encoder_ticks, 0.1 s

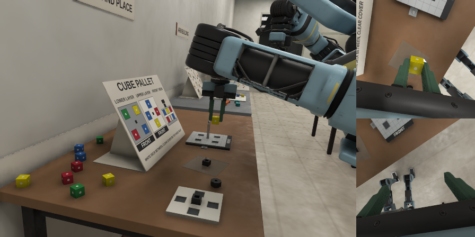R joints 154 58 -81 112 -58 115 -117, 393 -287 331, 0 1 -100, 0 -100 -1, 110. L joints 137 4 -96 81 104 -88 10, 509 -42 153, 2 1 -100, -91 -42 -2, 24. Torso joints 330. Base. Camera 158 740 352, 53 -81 -24, -83 -55 5
3800,2702,1130,3321,1387,3358,719,110,3609,2096,957,2969,3233,1045,2165,24,330,0,0,2048

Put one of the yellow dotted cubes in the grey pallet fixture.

3801,2699,1130,3320,1388,3358,722,110,3609,2100,957,2972,3233,1046,2165,0,330,-1,-17,2040
